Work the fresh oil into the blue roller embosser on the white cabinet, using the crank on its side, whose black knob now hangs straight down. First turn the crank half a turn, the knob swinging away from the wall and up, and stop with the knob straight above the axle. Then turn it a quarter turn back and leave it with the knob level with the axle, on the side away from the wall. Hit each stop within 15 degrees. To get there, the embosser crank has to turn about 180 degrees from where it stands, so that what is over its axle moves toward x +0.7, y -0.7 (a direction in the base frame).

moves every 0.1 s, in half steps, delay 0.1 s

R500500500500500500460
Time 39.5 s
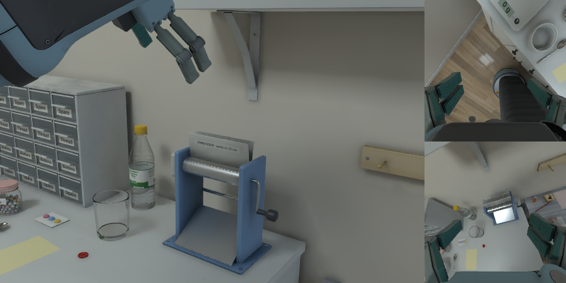C515 R486515417530573561568528432120e510476339 L317567440500600500598500518120e327528383

R507504503498504501460
R516512506500510503460
R530524511499520506500
R546534517499530508500
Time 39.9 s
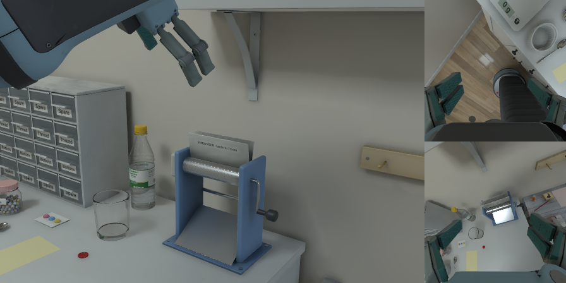C515 R489516418532574559564529429118e511478340 L317567440500600500598500518120e327528383

R554540518497534510460
R555542515498534511462
R551540513500534510500
R549540514499532508500
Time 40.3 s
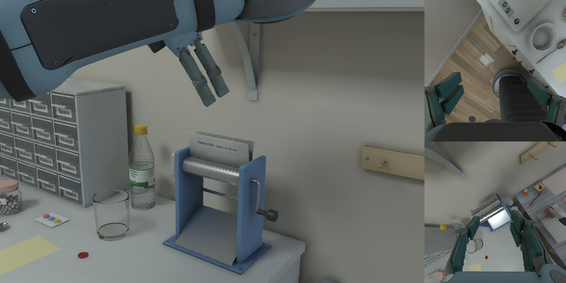C515 R500525422538578549542533415060e514488346 L317568440500600500598500518120e327528383

R547538511499530508500
R544536511500530510500
R544538511500528510500
R544538511501528509500
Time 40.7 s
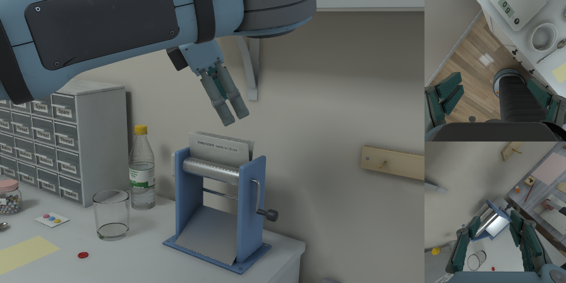C515 R511535426542583538517534407060e514492350 L317567440500600500598500518120e327528383

R540538508501526509500
R537534508502524510500
R535534507501522512500
R531534505501522512500
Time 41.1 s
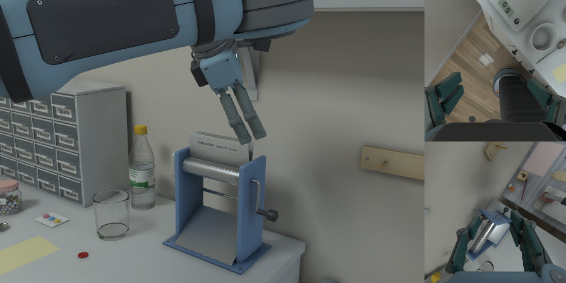C515 R519542428541585532499535406060e514493352 L317568440500600500598500518120e327528383

R529534506502520513500
R526534506504518512500
R528534505504518512500
R525534504503518515500
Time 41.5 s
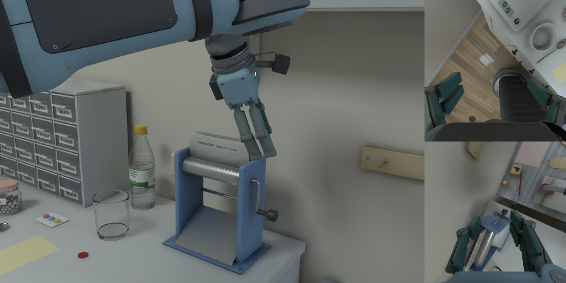C515 R525551429537589526481535408060e513492354 L317568440500600500598500518120e327528383

R521532502503516515500
R518532502503514515500
R516532501504512517500
R513532501503512518500
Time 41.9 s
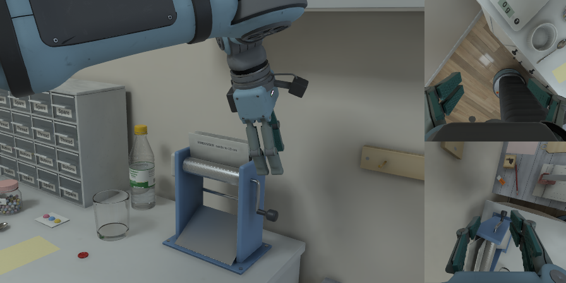C515 R530558429529593524467533412060e512492356 L317568440500600500598500518120e327528383

R512532499503512518500
R509530499503510518500
R506532498503508518500
R503532498504508519500
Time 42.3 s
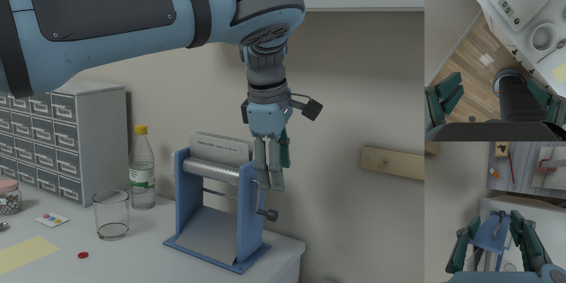C515 R532565429517596524455529416060e512494358 L317568440500600500598500518120e327528383

R502532496502506520500
R500532497502504520500
R499526498503504518500
R499518498502504513500
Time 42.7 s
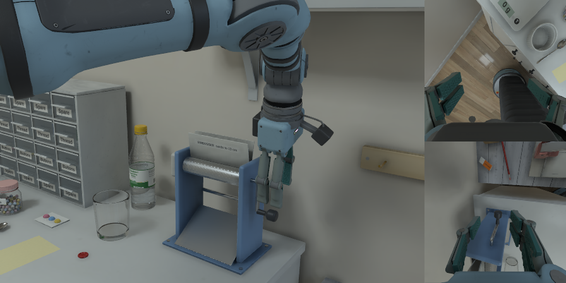C515 R533573428504597525447523418060e511495361 L317567440500600500598500518120e327528383

R499508498503502508500
R499502498
hold
R500500500
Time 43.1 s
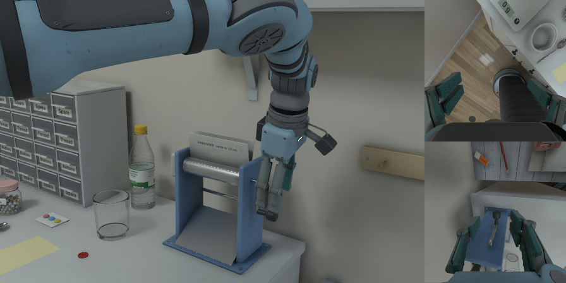C515 R533575428499596527445522419060e511496362 L317568440500600500598500518120e327528383

hold
hold
R500504500500500500491
R500522503508500494500
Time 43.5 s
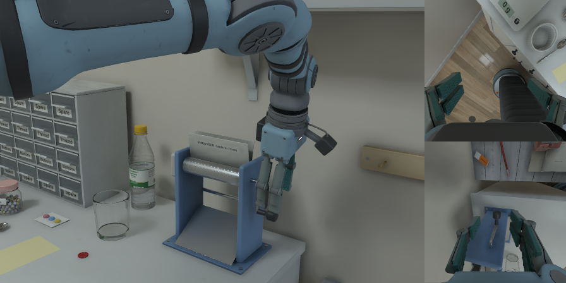C515 R533575428499596527445522419060e511496362 L317568440500600500598500518120e327528383

R496542508516500488500
R493556515519500489500
R495560518518498490500
R498552518513498494500
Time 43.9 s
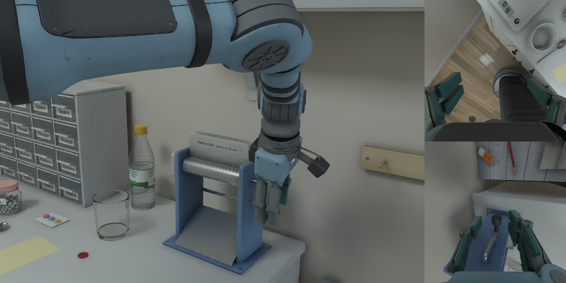C515 R532585430506593537447534422051e512500360 L317567440500600500598500518120e327528383

R502542516508500497489
R504528512
R503514508
R502506503
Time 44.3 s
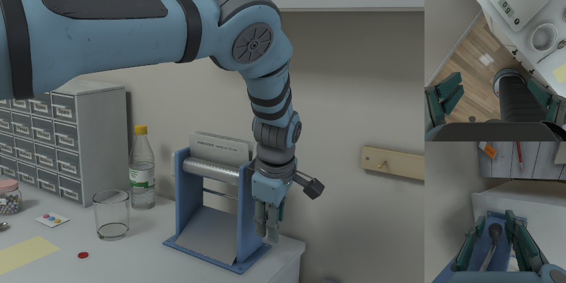C515 R532593434508591541448538424040e508501369 L317568440500600500598500518120e327528383

R500502500
hold
R500498500500500500476
hold
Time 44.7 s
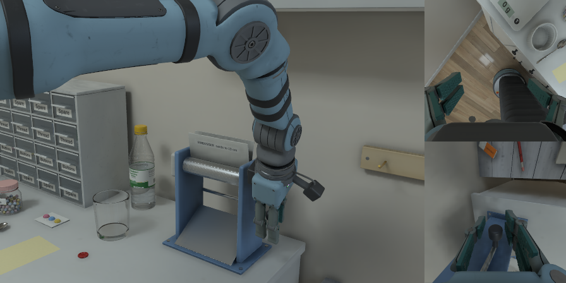C515 R532593434508591541448539424040e507501371 L317567440500600500598500518120e327528383

hold
hold
R500500500
hold
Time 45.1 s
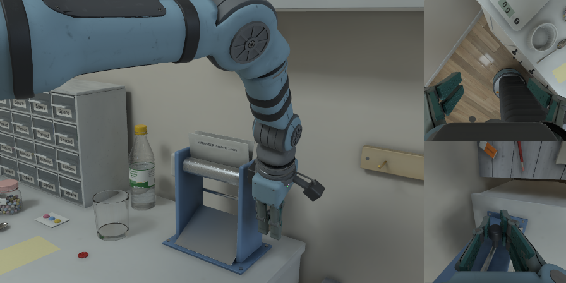C515 R532593434508591541448539424020e507501371 L317568440500600500598500518120e327528383

hold
hold
R494500492494500502500
R488498484487500506500
R479490471480502509500
